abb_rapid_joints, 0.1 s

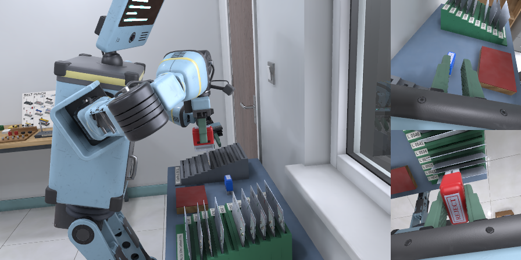R joints 130 65 -92 132 112 -98 -112, 320 -270 370, 1 1 -100, -1 -100 -1, 26. L joints 33 67 -38 108 -48 47 -88, 403 225 177, 17 -91 -37, -98 -15 -8, 18. Torso joints 488. Base. Camera 260 -1280 681, 4 96 -27, 99 -6 -8
T_ROB_R: MoveAbsJ [129.8,65.3,-91.6,131.6,112.0,-97.8,-111.7], vmax, fine, tool0;
T_ROB_R: g_MoveTo 26.2;
T_ROB_L: MoveAbsJ [32.7,67.0,-38.3,108.4,-47.6,47.0,-87.9], vmax, fine, tool0;
T_ROB_L: g_MoveTo 18.3;
Set_torso [488.1];
Set_base [0.0,0.0,0.0];

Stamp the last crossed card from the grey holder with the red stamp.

T_ROB_R: g_MoveTo 0.0;
T_ROB_L: MoveAbsJ [28.3,74.4,-34.4,106.9,-43.0,51.3,-93.3], vmax, fine, tool0;
